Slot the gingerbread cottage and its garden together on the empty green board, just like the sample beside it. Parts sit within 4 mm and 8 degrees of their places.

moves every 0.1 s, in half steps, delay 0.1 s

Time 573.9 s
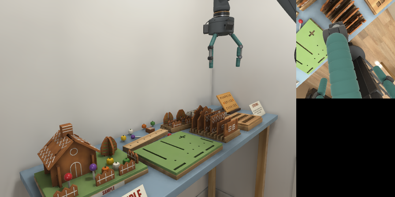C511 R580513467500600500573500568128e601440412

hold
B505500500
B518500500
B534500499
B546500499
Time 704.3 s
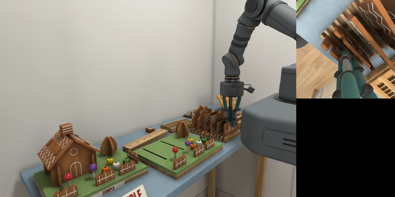C511 R597580473500600499434501575013e607458440

hold
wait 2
R500476500
R500448500
R497420500
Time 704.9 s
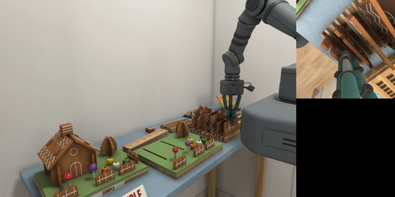C511 R597577473500600499434501575013e607457439

R493402498500502500500
R478404491499514499500
R459420484499526499500
R447444479499532499500
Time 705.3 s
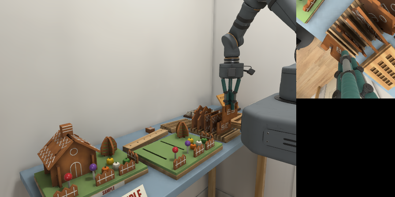C511 R595559472500600500437500578013e608446430

R440462475499536499500
R440472475499536499500
R440476475499536499500
R438478476499538499500
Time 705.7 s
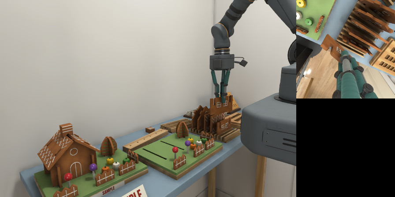C511 R583550467501600499459501591013e602441425

R438480476500538497500
R440486475499536499500e472502491
R440494475499536499500
R441500476500538500500
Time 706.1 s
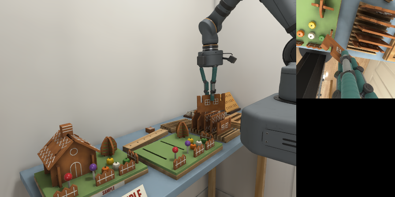C511 R570545462503600499485502599013e595440422

R438508476500538500500
R438516476500538500500
R440522475500536500500
R440528475500536500500
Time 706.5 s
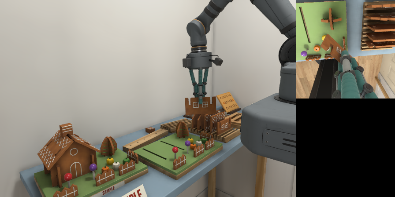C511 R555548457503600498516502599013e587441422

R440534475500538500500
R441542476500538500500
R441546476501536499500
R440548475500536500500
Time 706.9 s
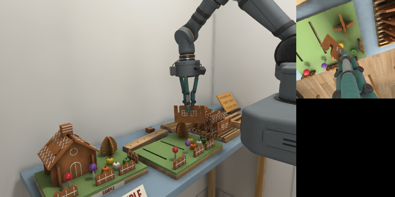C511 R542556451504600496543502590013e577445423

R440548475500536500500
R441550476500536500500
R447548479500534500500e453540504
R459546484501526501500
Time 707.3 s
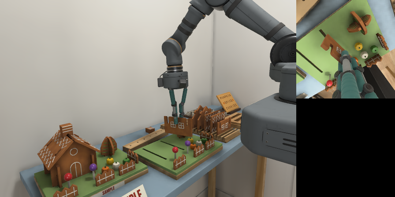C511 R529567446504600495565501576013e564451425

R475538488501518501500
R486522494
hold
hold
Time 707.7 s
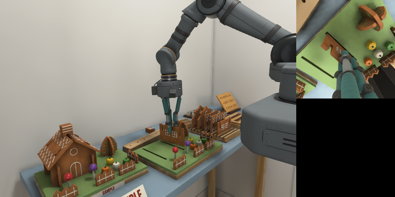C511 R524573444503600496573501568013e557458425

hold
hold
hold
R501506501500502500500
R501512501
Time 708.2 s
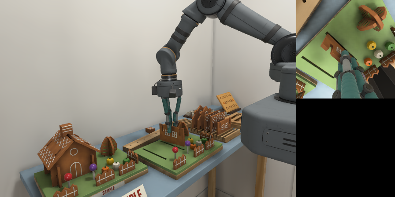C511 R524573444503600496573501568013e558458425

R500512503
R497510503
R496508504
R496506504501500501500
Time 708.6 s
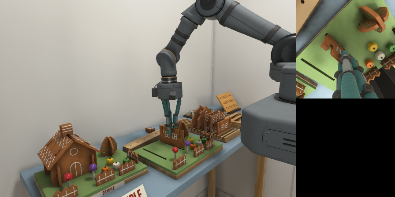C511 R524576444503600495574501568013e557459426

R499506501504500504500
R501508499506500506500
R503514497506500506500
R503520497504500504500
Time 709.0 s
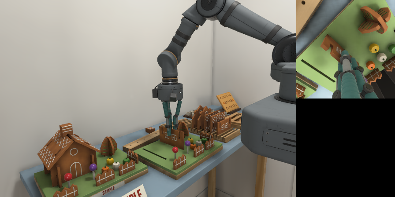C511 R524577444501600498573501568013e558459425

R501518499
hold
hold
R500506500
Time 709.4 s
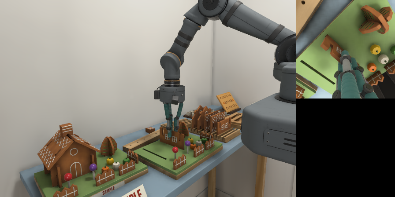C511 R524578444498600500573501568013e558459425

R500502500501500499515
R500500500
hold
hold
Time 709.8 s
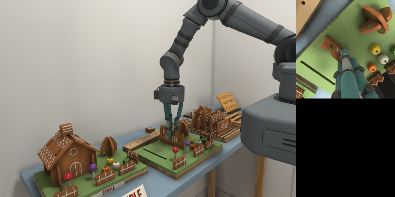C511 R524578444499600500573500568020e558459424

hold
hold
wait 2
R501476499
R504452501499498499495
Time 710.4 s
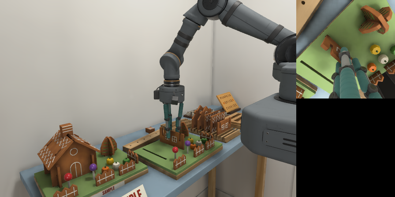C511 R525578444499600500573500568028e558459424

R518444510500488500500
R536452520500476500500
R551462526500468500500
R553474529499464499500
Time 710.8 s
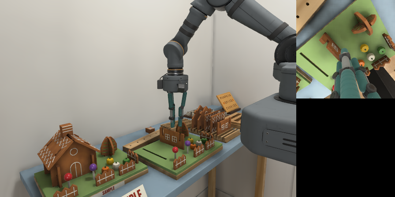C511 R530567447499600500565501576023e564452423

R555480531499462499500
R556482529500462500500
R558482531500462500500
R558482531501462499500
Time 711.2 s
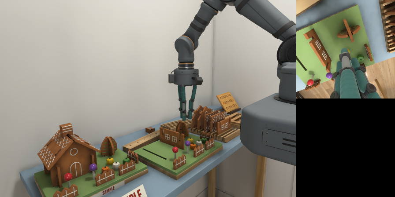C511 R540563452499600500544501590023e574448425

R555484531501462499500
R555488531501464499500
R556492529499464499500
R556494529499462499500
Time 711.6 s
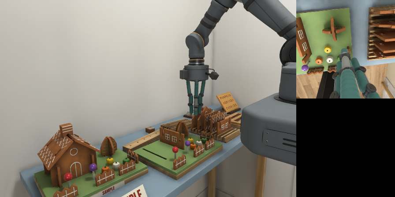C511 R552559459499600500518500598023e583446426

R555496531500462500500
R556500529501462499500
R556504529501462499500
R558508531501462499500e534510512
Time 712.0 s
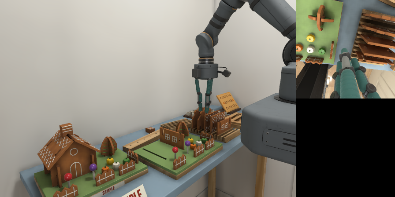C511 R566559466499600499486500599023e590445429

R555510531500462500500e534514515
R556512529500462500500
R555512531501462499500
R555514531501462499500
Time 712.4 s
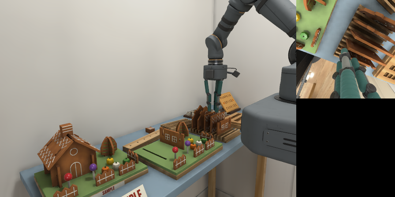C511 R576561471499600499463501593023e597448432

R555518531501464499500
R552526528500466500500
R538536519500474500500
R522540512501484499500
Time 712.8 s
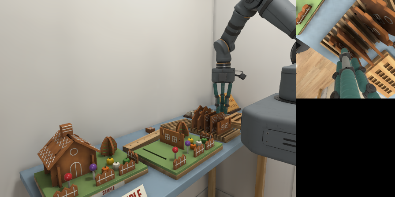C511 R589566478500600499437501578023e603451437

R508526506
hold
R500500500500500500500
hold
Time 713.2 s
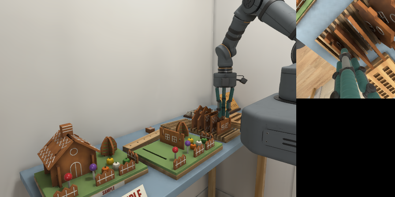C511 R591570479500600499434501575023e604454440

R500500500
hold
R500508500
R500518500
R500528500
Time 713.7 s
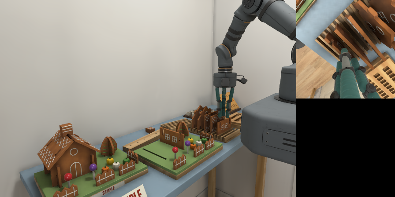C511 R591571479500600499433501575023e604455440

R500534500
R499536499
R500532500
R500520500
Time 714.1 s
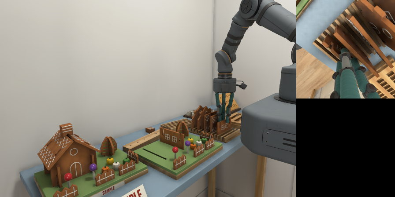C511 R591578479500600499434501575023e603459443

hold
hold
R500498500500500500485
hold
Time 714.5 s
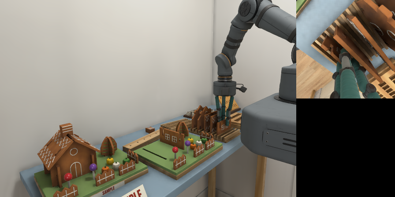C511 R591580479500600499433501575023e602460444

hold
hold
hold
hold
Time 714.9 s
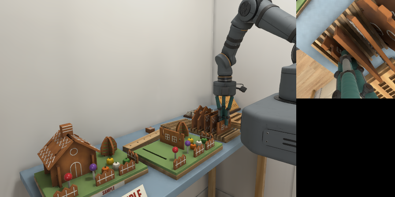C511 R591580479500600499433501575013e602460444

hold
hold
R500476500500500500504
R497448500
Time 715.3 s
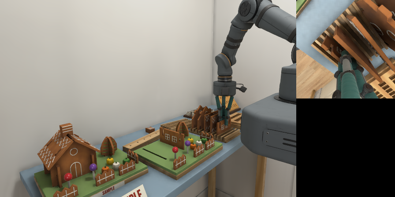C511 R591580479500600499433501575013e602460444

R487424493500506500500
R473414484500514500500
R452422471499524499500
R437440461497532497500e472466457
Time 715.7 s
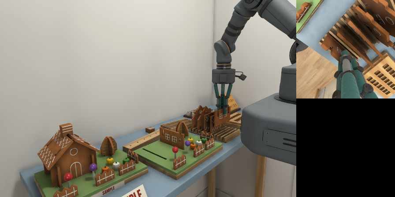C511 R587563477500600500439500579013e603451437

R429454455499536496500e467476460
R429462455499536499500
R429466455500536500500
R430468456499538499500
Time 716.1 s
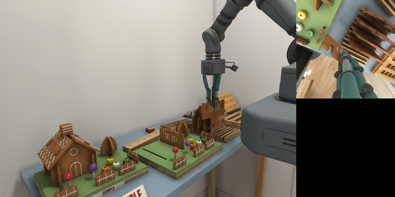C511 R574555469502600500458501591013e596445429

R430472456499538499500
R427476456499536499500
R430484456499536499500
R430488456500538500500
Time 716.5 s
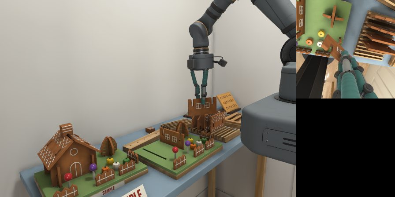C511 R559548460503600499485502599013e588441423

R430496456500538500500
R430504456499536499500
R430512456499536499500
R429518458500536500500
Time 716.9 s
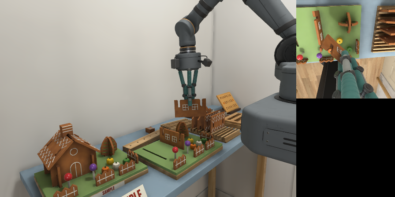C511 R542548449504600498516502599013e579441420

R429526455500538500500
R430532456500538500500e446524494
R429534458500536500500e448530492
R430536456500536500500
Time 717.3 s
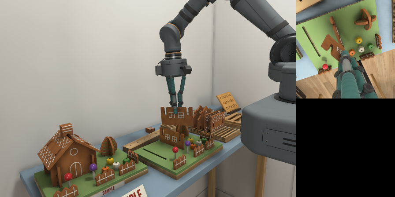C511 R527554440504600497542501591013e567445419

R430540456500536500500
R430542456501536501500
R437548461501534501500
R445554467500528500500
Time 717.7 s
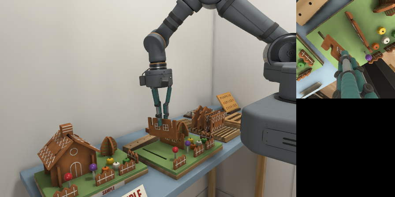C511 R512562431504600496564500576013e554452417

R465554478499518501500
R482546490500510503500
R494526497500504503500
hold
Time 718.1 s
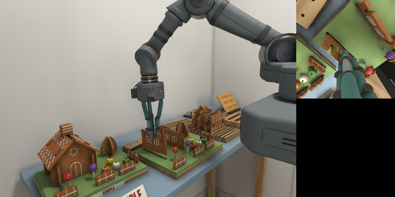C511 R505572426504600496573500568013e545459416

hold
hold
R501504501
R501510501501500501500
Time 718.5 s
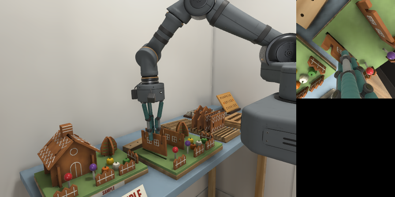C511 R505574426503600495573501568013e544460416

R499512504
R499510504
R496506504
R496504504501500501500
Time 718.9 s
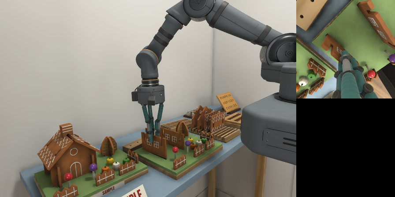C511 R505576427503600496573501568013e544461416

R499504501504500501500
R500508500507500504500
R501516499506500506500
R503520497504500504500
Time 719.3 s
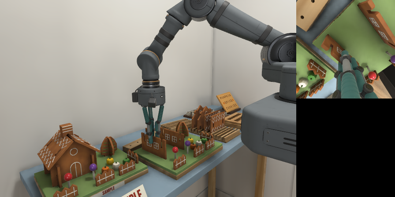C511 R505577427501600499573500568013e544461415

R501516499
hold
R500510500500500500500
hold
hold
